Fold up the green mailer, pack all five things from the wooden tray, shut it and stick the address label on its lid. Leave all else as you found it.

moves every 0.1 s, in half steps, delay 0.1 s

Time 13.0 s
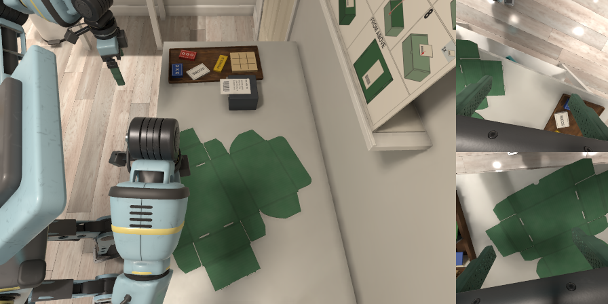C561 R479654313500600500477500597110e470633245 L427661410500600499478501598110e354623430

hold
B501502499
B502506498
B504511496
B506517494
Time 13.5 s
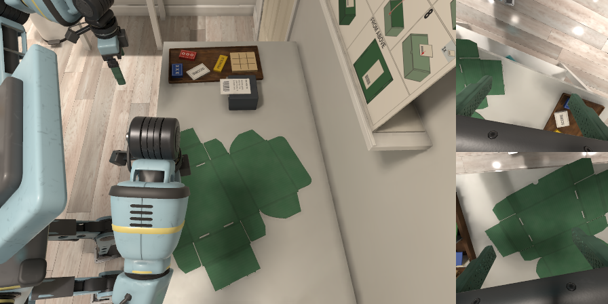C561 R479654314500600500478500597110e470633245 L427661411500600499478501598110e355623431

B509522492
B511527491
B512530489
B512533488
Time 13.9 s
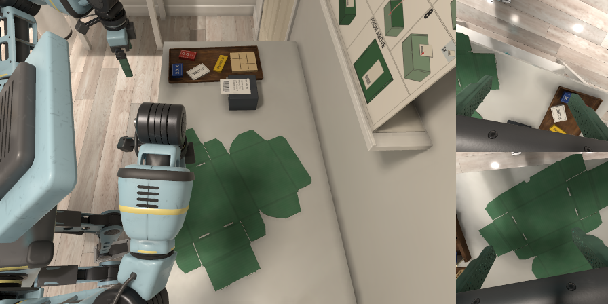C561 R481654322500600500480500598110e470633252 L432661420500600499481501598110e359623441

B513535488
B514536488
B514536487
B514535487
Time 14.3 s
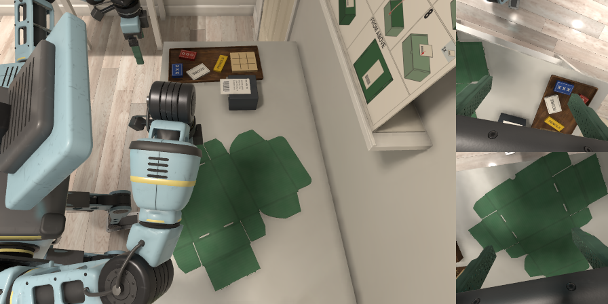C561 R485654334500600500484500599110e471633264 L439661434500600499484501599110e367623456

B513533488
B512530489
B510527490
B508523492
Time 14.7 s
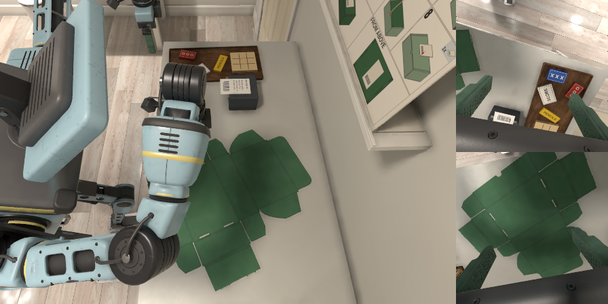C561 R488655344500600500487500599110e473633275 L447661446499600499488501599110e376623471

B507517494
B505512496
B502506498
hold
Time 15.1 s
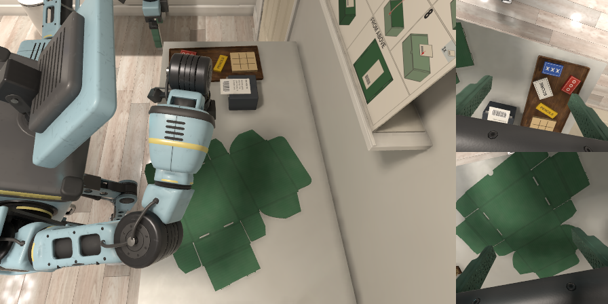C561 R491655349500600500489500599110e474633282 L450661452499600499490501599110e381623480

hold
hold
hold
hold
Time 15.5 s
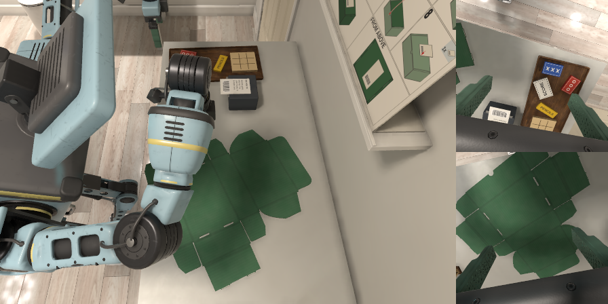C561 R490654349500600500489500599110e473633282 L450661451499600499490501599110e381623480

hold
hold
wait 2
L504502501500500498500
L508504501497502494500
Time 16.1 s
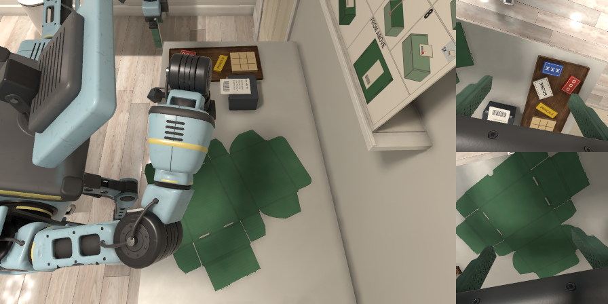C561 R490655349500600500489500599110e473633282 L450661452500600499490501599110e381623480

L510506500496502491500
L514508501496502489500e491508504
L521510502495502487500e491508504
L525510502495504483500e491516508
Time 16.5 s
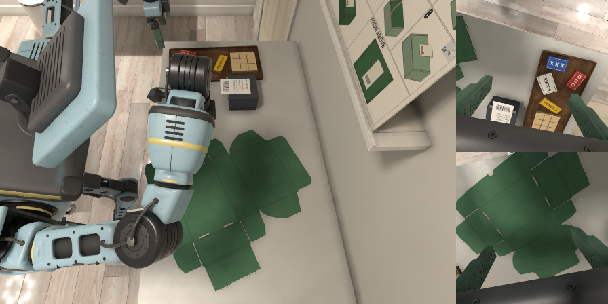C561 R490654349500600500489500599110e473633282 L453662452507600496491504600110e380625481

L529510501492506479500e490522510
L533510500492506477500e490524510
L536510499493506475500e490528512
L540508497493508471500e490532512
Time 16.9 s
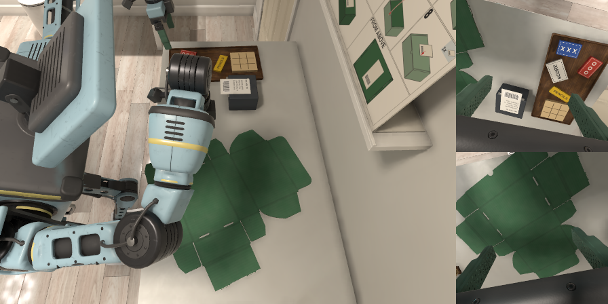C561 R490655349500600500489500599110e473634282 L460665452522597490496511599110e378629483

L544506496492510469500e490538514
L548504493491512465500e492540514
L551500489491512463500e492542514
L552494484491512461500e496544513
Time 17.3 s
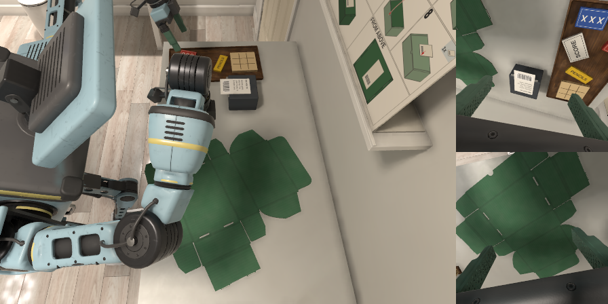C561 R490654349500600500489500599110e473633282 L469666450543588481508517598110e376636486

L555488480492514457500e498548513
L556482475494516454500e502548512
L556476471493518452500e506550511
L555470465494518448500e510554510
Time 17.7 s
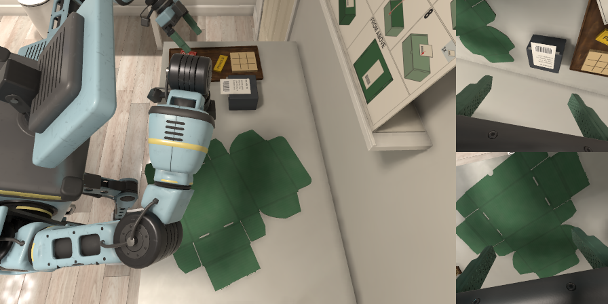C561 R490654349500600500489500599110e473634282 L481663445566569470524518595110e376646488

L554462464500520443500e516558509
L552452464507520438500e522556508
L551446466516520432500e527554505
L547442469527518426500e531550504
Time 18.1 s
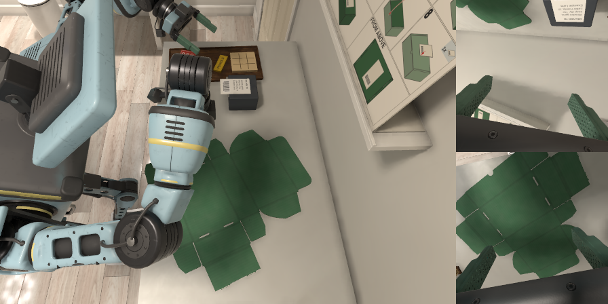C561 R490655349500600500489500599110e473634282 L492654437584536459543502590110e379657490

L542444474535514424500e533548500
L532446474543510425500e532542498
L521450472547508426500e532538496
L510452464549506426500e535538493
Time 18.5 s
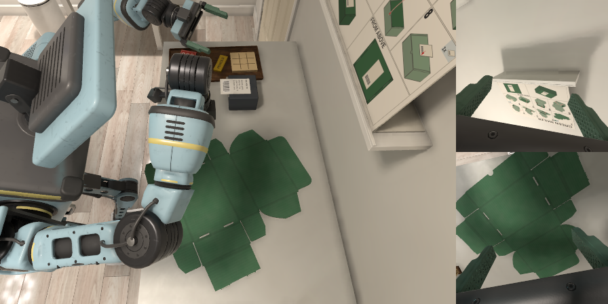C561 R490654349500600500489500599110e473633282 L500642431589498455539453579110e386668490

L500456455549504424500e533538494
L487458441549506422500
L473460432550506420500
L459462424548506418500
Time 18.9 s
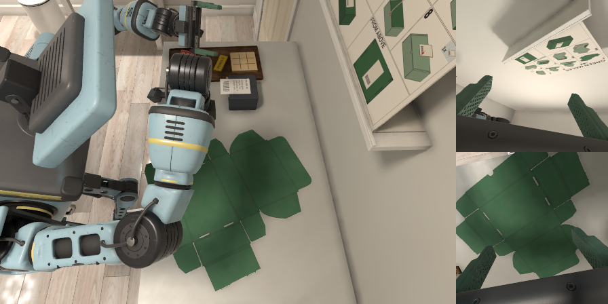C561 R490654349500600500489500599110e473634282 L499632420576467444502416554110e394676488

L446464416547508416500
L429468412545510412500
L416476410542514411500
L406490410542516411500
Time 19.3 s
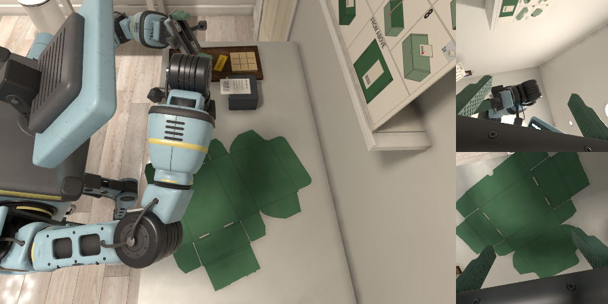C561 R490654349500600500489500599110e473634282 L485625402543448426447419526110e403682485

L400506413542518411500e541492488
L399526417542522411500e539484491
L403544426543524413500
L413562437544524417500
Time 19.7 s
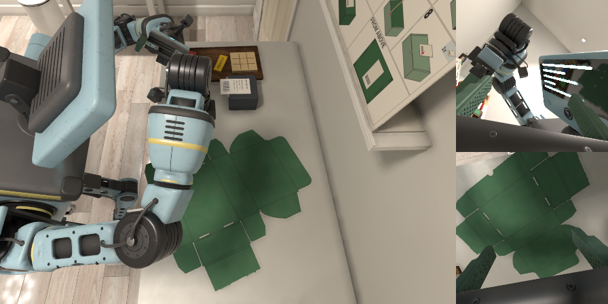C561 R490654349500600500489500599110e473633282 L464627384498460409409464518110e412681482

L423576449544526419500
L436588463543528423500e540480484
L451594475543528427500e536474487
L465596486544530431500e538474485
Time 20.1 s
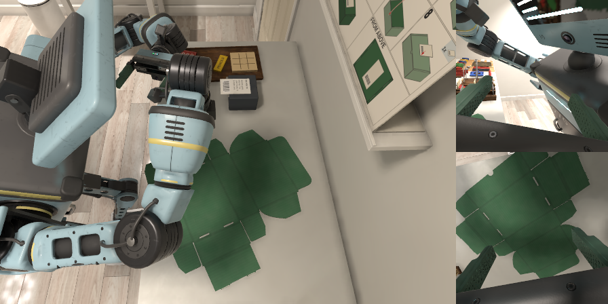C561 R490655349500600500489500599110e473634282 L448645374466500406407514533110e420679479

L478596500545530435500e536476483
L492592512544528439500e532474484
L504584520542528443500e528474487
L513576528543528447500e530472484
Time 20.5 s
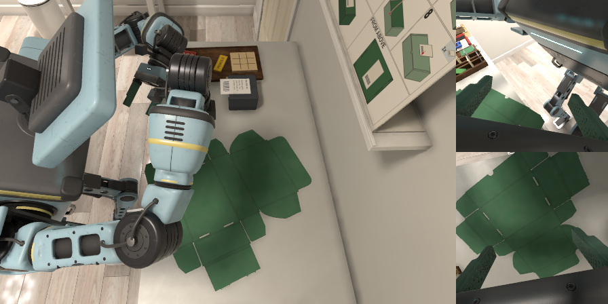C561 R490655349500600500489500599110e473633282 L444663374458541419428539557110e427674476

L520566533542526454500e526470485
L527558538541524458500
L532546541539522460500
L532536543538520464500
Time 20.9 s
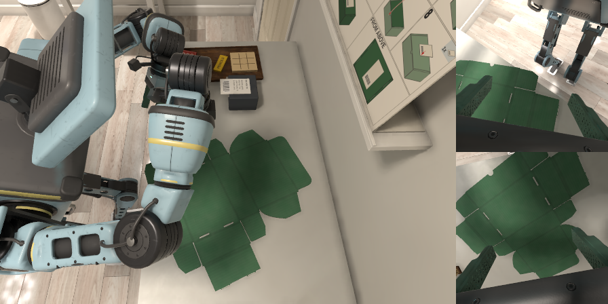C561 R490654349500600500489500599110e473633282 L449679382468579448460538583110e433668473

L532526541537516469500
L534520539533514471500
L531512537532514476500
L529506535529512478500
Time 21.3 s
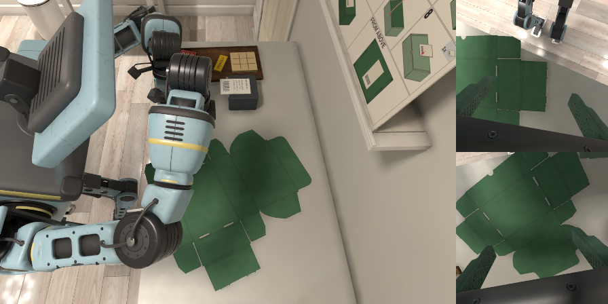C561 R490655349500600500489500599110e473633282 L456684390484595474478522595110e437664470

L526502530525508483500
L521500527522508486500
L519498523518506488500
L516498519516504489500
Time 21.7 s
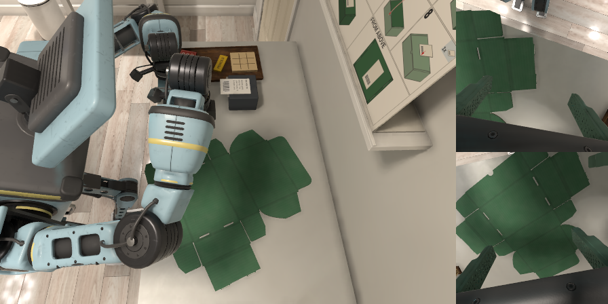C561 R490654349500600500489500599110e473633282 L462685397495600492487507599110e439660468

L511498514513504492500
L506498509
L503498504504500497500
hold
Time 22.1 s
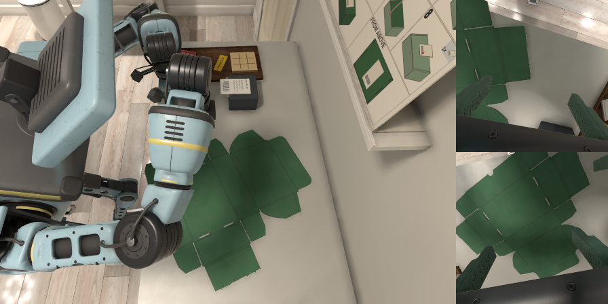C561 R490654349500600500489500599110e473633282 L464684399500600499489501599110e440659467

L500500500500500500500
hold
hold
R500514478500496500460e498496470 L511512482500500500466e508486490
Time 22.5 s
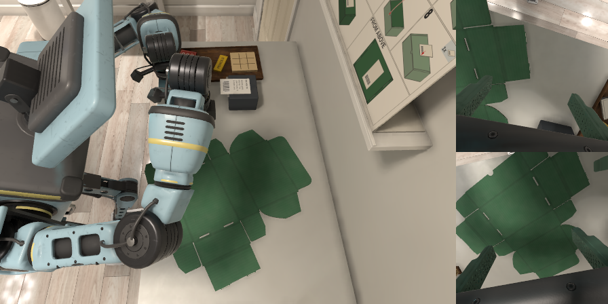C561 R490654349500600500489500599110e473633282 L464684399500600500489500599110e440659467

R499532453500492500460e494492436 L524526463e519478480
R501546431500490500460e488488411 L536536444e529472468
R501554418500488500460e479486398 L543546435e537470457
R500558413500486500460e479502398 L544554433e544486451
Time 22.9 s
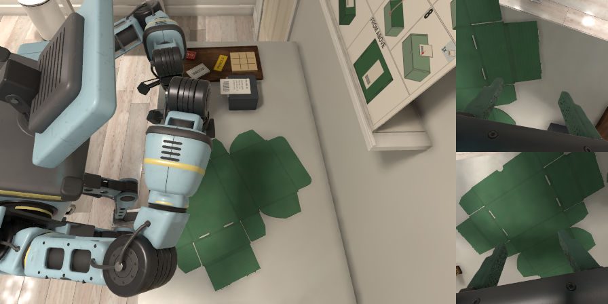C561 R490662338501600500483501599067e472632270 L470690390500600500489500599076e443655463

R500560411500486502460e483524406 L543558433e545512445
R500560413500486502460e483538410 L543562437e545526447
R500560413500486500469e478542415 L540566442
R500560413500486500500e472544416 L530558454
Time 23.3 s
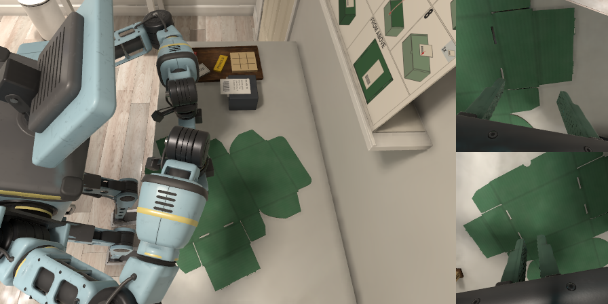C561 R490675319500600500472500596010e467636249 L479703376499600500489500599076e453655451

R500558411500488500500 L522544465
R500558413500486500500 L513524481
R500560413498486500500 L503510493
R500562414498486500500
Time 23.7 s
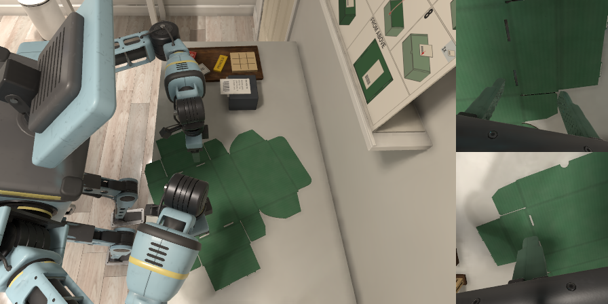C561 R489688300500600501462500593000e460646232 L482711370500600500489500599076e457660444

R500564414500488500500
R499568419e447532445
R500570425500498500500
R501562439
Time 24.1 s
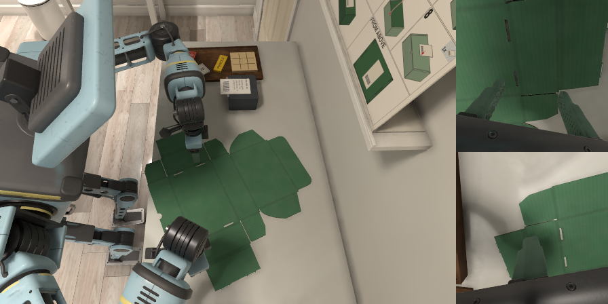C561 R489703282500600500456500590000e449654218 L482711370500600500489500599076e457660444

R500548455
R500526476498500500500
R501510492
hold
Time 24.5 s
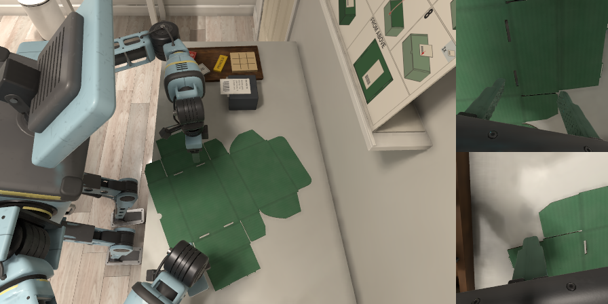C561 R489711273500600500456500590000e442659212 L482711370500600500489500599076e457660444

hold
R500522500
R500546502
R500562502
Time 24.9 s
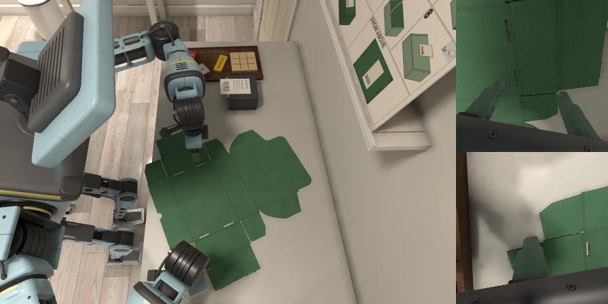C561 R489715273500600500456500590000e442659212 L482711370500600500489500599076e457660444

R498564502
R498548502
R499528504
R496514509
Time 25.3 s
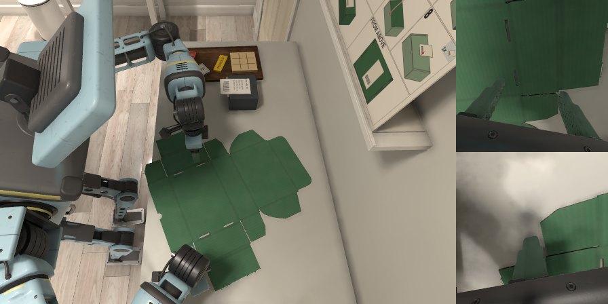C561 R489726274500600500456500590000e443664213 L482711370500600500489500599076e457660444

R492510514500502500500
R482510524502504502500
R469510530502508502500
R463510531502510502500
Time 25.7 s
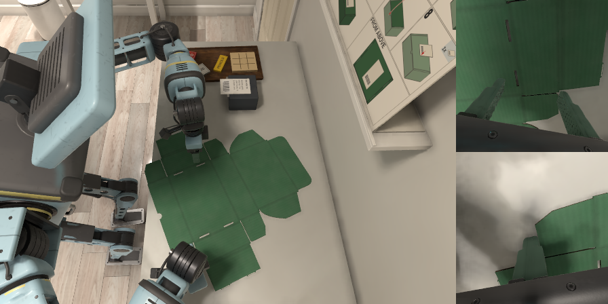C561 R487726276501600499458501591000e443664213 L482711370500600500489500599076e457660444

R461510532503510504500
R461510532503510504500
R461510532500510502500
R459510532501510504500
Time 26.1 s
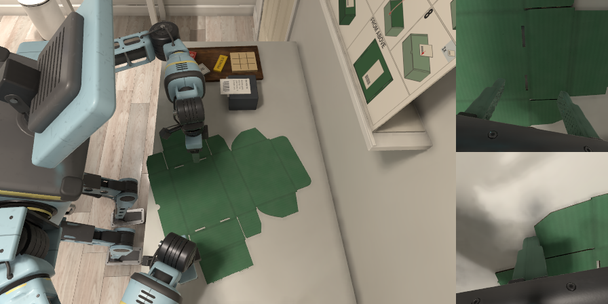C561 R481726282501600499465501594000e444665214 L482711370500600500489500599076e457660444

R461510534503510504500
R461510534503510504500
R461510534503510504500
R464510535503510504500
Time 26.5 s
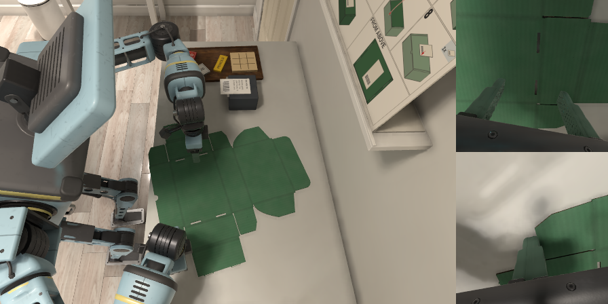C561 R475726287501600499473501596000e447665216 L482711370500600500489500599076e457660444

R464510537503512504500
R464510537503512504500
R464510537503510504500e522502520 L500502502
R466510537502510502500e522500520 L498516502
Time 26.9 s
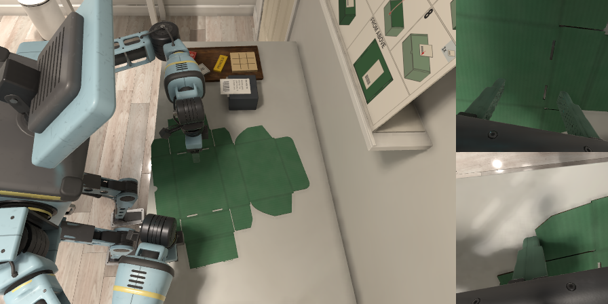C561 R469726293501600499481501598000e450666219 L482711370500600500489500599076e457660444

R467510539502510502500 L498532502
R470510538503510504500 L497540505
R472510534503508504500 L497540505
R480510524 L498524502
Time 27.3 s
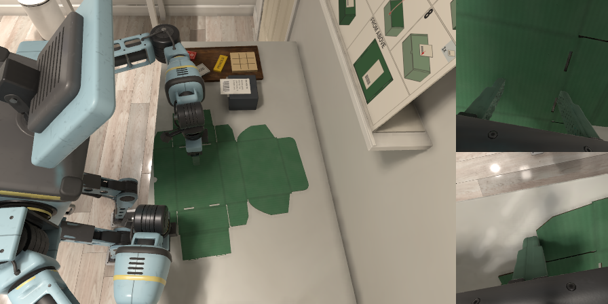C561 R464726300501600499488501599000e455666223 L482718370500600500489500599076e457663444

R486510515503502504500
hold
hold
R504504499502496502500 L503518504500496500500
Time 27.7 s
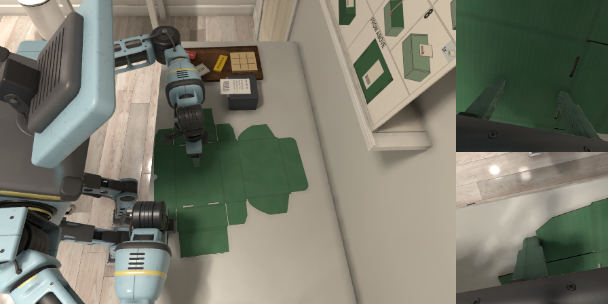C561 R463726302501600499490501599000e457666225 L482720370500600500489500599076e457665444

R515500493502492502500 L505532507500492500500
R519502490500494500500 L505534505
R513506495 L504526501
R505506503 L500524500
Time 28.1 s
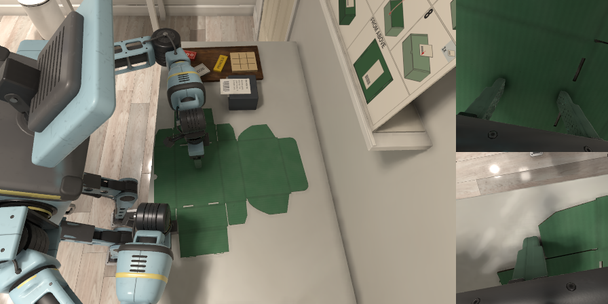C561 R465726301500600500485500599000e456666224 L482725371500600500486500599076e456667445

R504506509 L500528500
R503506514 L500530500
R501506518
R501504518
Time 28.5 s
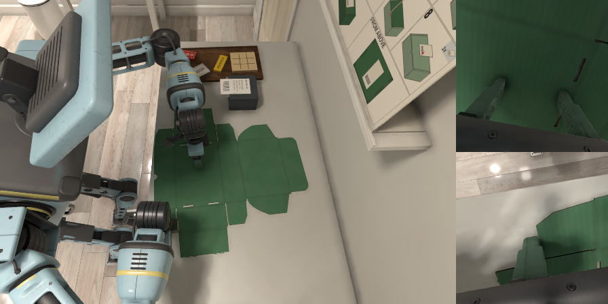C561 R465726302500600499485501599000e457666226 L482725371500600500486500599076e456668445

R501502518
R501498518
R501492518
R503482516
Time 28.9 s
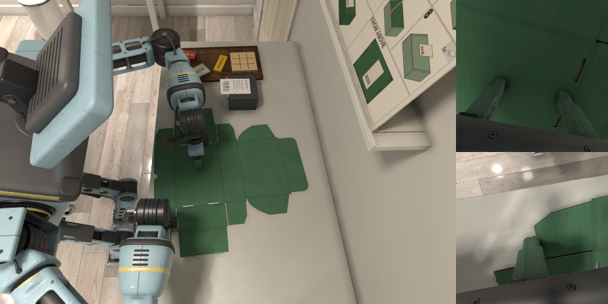C561 R465726303500600498486502599000e459666227 L482725371500600500486500599076e456668445

R503472518 L500530498
R504508499500500500500 L503502504
hold
hold
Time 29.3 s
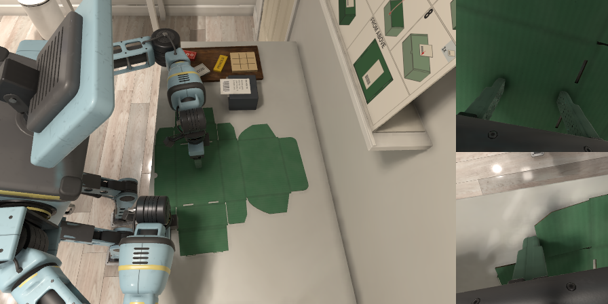C561 R465725303499600497486503599000e459665228 L483725372500600500486500599076e456668445

L500502498
hold
R499492504 L500504498
R497474517 L500508498
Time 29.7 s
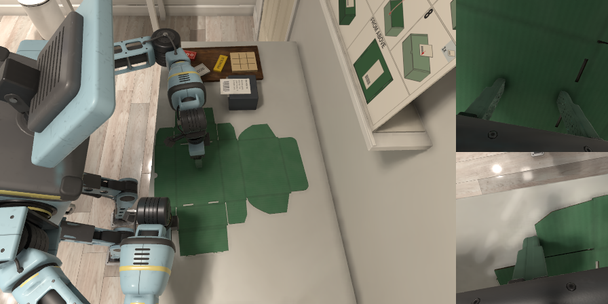C561 R465725303500600498486502599000e459666228 L483725372500600500486500599076e456668445

R497460527502500500500 L498514498
R498456533 L497518496
R498462533504500499500 L497522496
R498468525 L495526497
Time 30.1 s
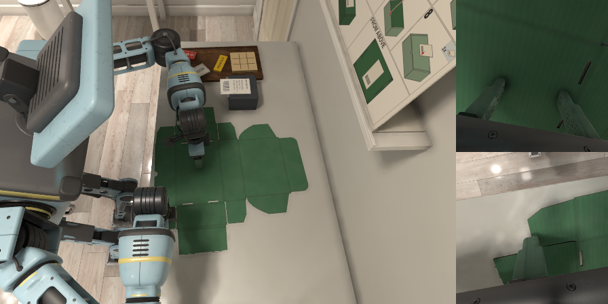C561 R464717308500600498486502599000e462663231 L483725372500600500486500599076e456668445

R499474516 L495528497
R501478514502500502500 L495530497
R498480523e512484518 L495532497
R495480548e528478550
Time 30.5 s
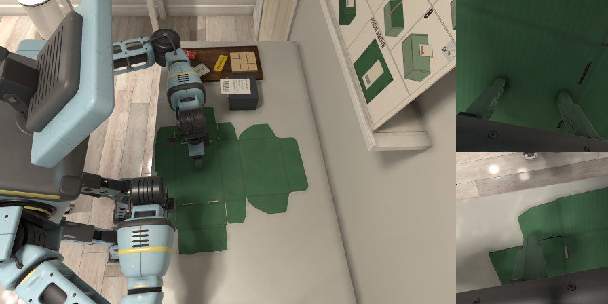C561 R464711312500600500486500599000e465660235 L483725372501600500486500599076e456668445

R493488571502500500500
R490506579508500501500
R491530571515500503500
R493552552515500503500
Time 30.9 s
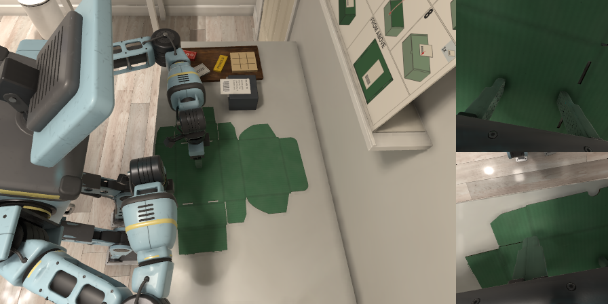C561 R461710327500600504486496599000e471658247 L483725372501600500486500599076e456668444

R498560531511500502500
R501552514506500501500
R503538504
R504524499
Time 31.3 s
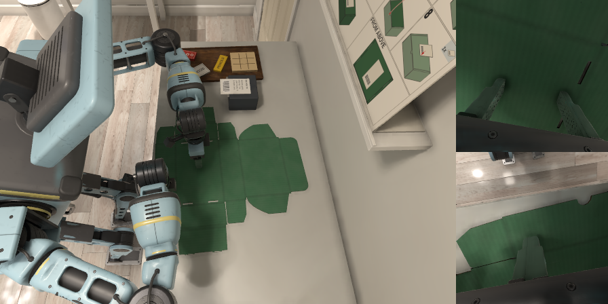C561 R460722333498599510486490598000e473667251 L483725372501600500486500599076e456668445

R502516500e500498500
R502508500498500500500e502494502
hold
hold
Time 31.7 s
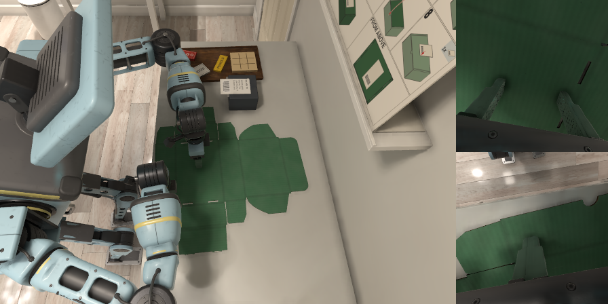C561 R461724333499600509486490599000e473667251 L483725372501600500486500599076e456668445

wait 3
R504502499
hold
R504502499
hold
hold
R505486475496500499500
R510474445489500498500
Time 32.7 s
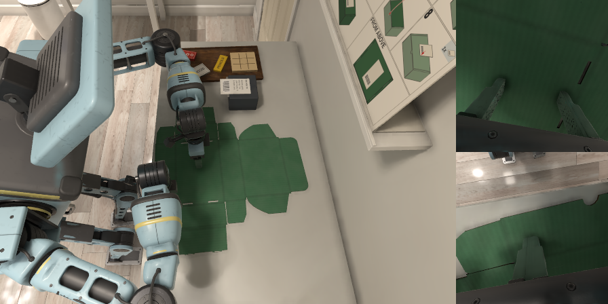C561 R461724332499600509486491599000e473668251 L483725372501600500486500599076e456668445

R516470420487500498500
R519472403487500498500
R521482392
R518500397e434492406
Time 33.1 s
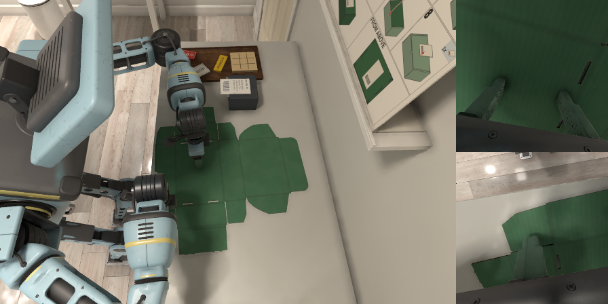C561 R464718314501600501486499599000e467663239 L483725372501600500486500599076e456668445

R514526424
R510546457
R507546480498500500500
R502536491
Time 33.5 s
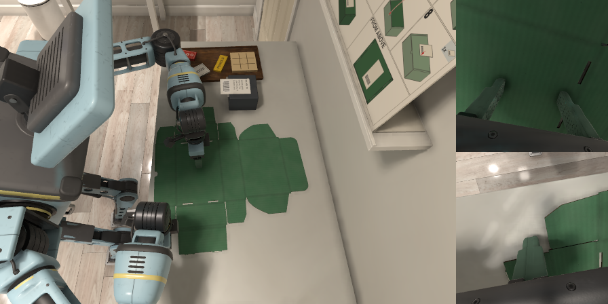C561 R466724300500600501486500599000e456664224 L483725372501600500486500599076e456668445

R503518504
R502510510
R501510516
R500510520
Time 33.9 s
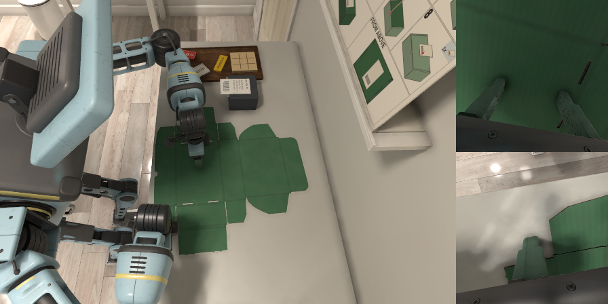C561 R466726300500600499486501599000e456666224 L483725372501600500486500599076e456668445

R498508523
R498508523
R500508520
R499506518
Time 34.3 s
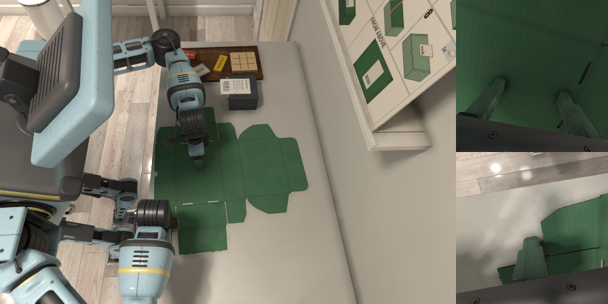C561 R465726303500600499485501599000e458666227 L483725371501600500486500599076e456668445

R500500512
R501494506
R502482502
R503472504
